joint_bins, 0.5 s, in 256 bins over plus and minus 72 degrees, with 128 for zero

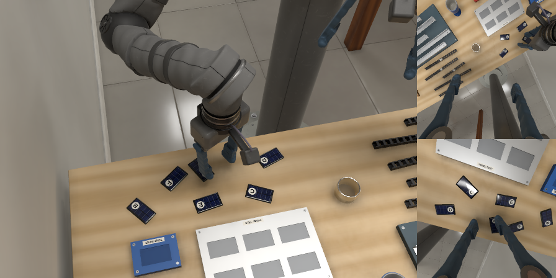R joints 31 33 -32 113 157 161 -68, 459 -229 40, 0 0 -100, 66 -76 0, 42. L joints 109 19 -90 111 -106 108 -150, 395 -2 285, 0 0 -100, -46 -89 0, 124. Camera 876 -246 766, -54 0 -84, -2 100 1

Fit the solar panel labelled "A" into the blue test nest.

122 126 134 124 128 121 126 86 128 128 128 128 128 128 128 255
